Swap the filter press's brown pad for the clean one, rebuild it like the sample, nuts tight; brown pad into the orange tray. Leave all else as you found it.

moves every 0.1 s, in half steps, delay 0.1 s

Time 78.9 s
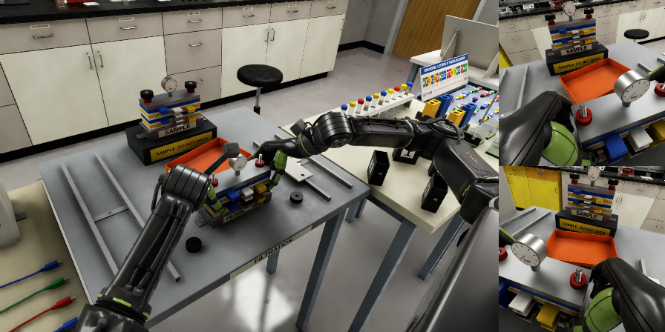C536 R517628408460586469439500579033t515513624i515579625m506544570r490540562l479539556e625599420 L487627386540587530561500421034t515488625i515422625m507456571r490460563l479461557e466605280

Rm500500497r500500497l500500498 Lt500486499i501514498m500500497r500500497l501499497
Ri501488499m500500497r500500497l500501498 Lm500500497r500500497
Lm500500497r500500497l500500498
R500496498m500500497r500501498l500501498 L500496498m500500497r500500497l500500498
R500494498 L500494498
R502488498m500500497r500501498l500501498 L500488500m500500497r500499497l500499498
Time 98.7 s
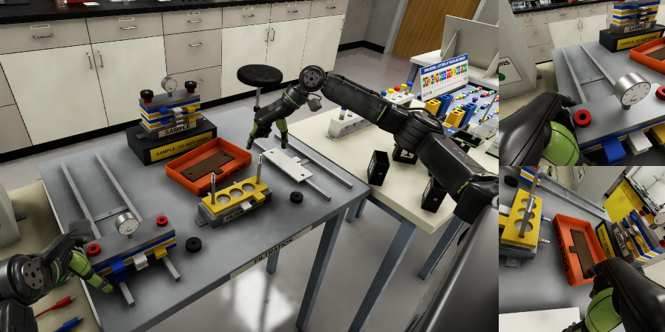C536 R524625444500600500401500483060t515496624i515598626m506543574r490540566l478539560e612595420 L437636345540586531561500421071t515512623i515396624m507457574r490460566l478461559e466609245

R548496496500462500500
R546494493500464498500
R544492491500464500500
R544492491498466500500
R536494493498472498500
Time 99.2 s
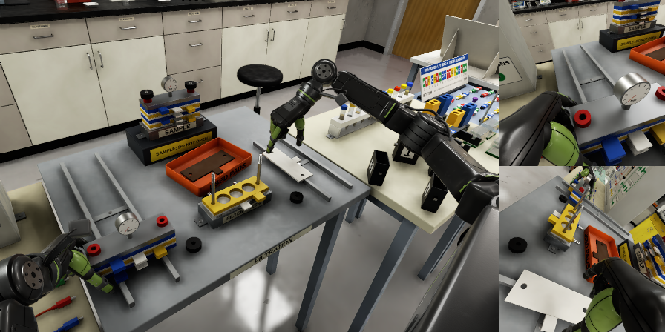C536 R536624443499600500413499450060t515496624i515598626m506543574r490540566l478539560e616596420 L437636345540586531561500421071t515512623i515396624m507457574r490460566l478461559e466609245

R524496493500480498500
R514496496500488500500
hold
hold
R502498498
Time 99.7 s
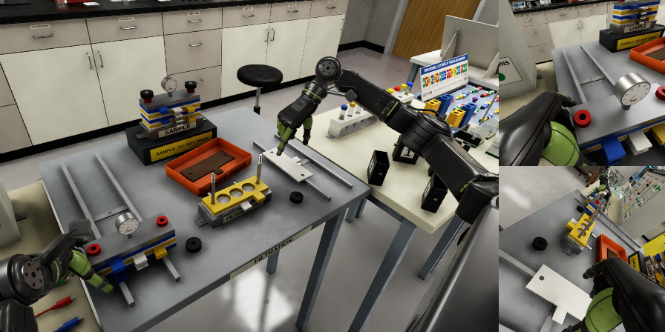C536 R541623442499600500420499439060t515496624i515598626m506543574r490540566l478539560e617596420 L437636345540586531561500421071t515512623i515396624m507457574r490460566l478461559e466609245

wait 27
R500502498t500498500i500502500
R500508498
R498518496
R498524494500498500500
R498528494
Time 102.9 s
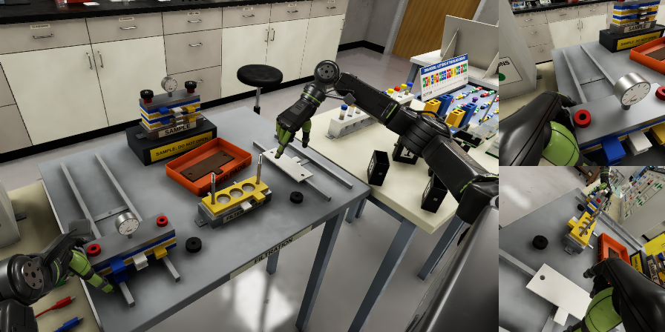C536 R540626442500600500421499439063t515494624i515600626m506543574r490540566l478539560e617598420 L437636345540586531561500421071t515512623i515396624m507457574r490460566l478461559e466609245

R498530496502500498500
R498528496
R498520496
R500514496
R502510498
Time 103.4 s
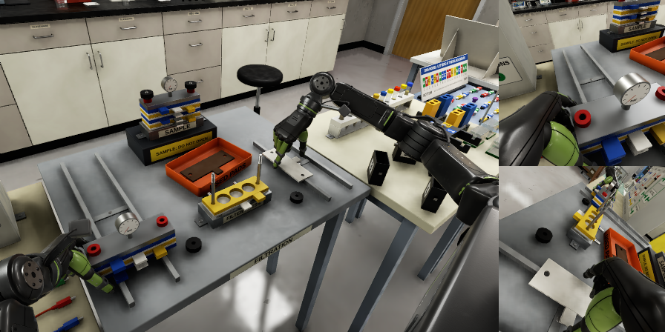C536 R539634441501600500421501439063t515494624i515600626m506543574r490540566l478539560e617601420 L437636345540586531561500421071t515512623i515396624m507457574r490460566l478461559e466609245

R502506500
hold
hold
R502498498
hold
hold
hold
hold
R500498498
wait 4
R502496498500498502500t500503500
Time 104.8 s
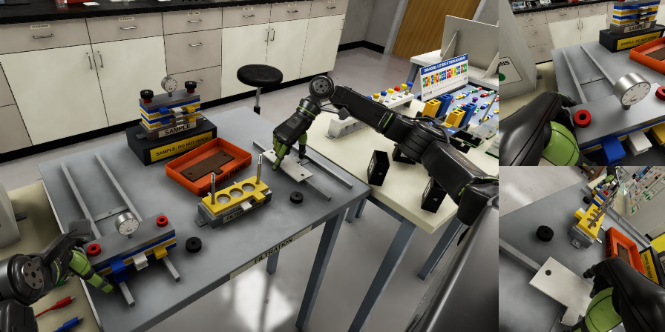C536 R539635441501600500421501439063t515494624i515600626m506543574r490540566l478539560e618602420 L437636345540586531561500421071t515512623i515396624m507457574r490460566l478461559e466609245

R502496500t500513500i500490500
hold
Rt500506500i500491499
Rt500501500i500502500
Rt500506501i500496502m500500499r500500499l500500499
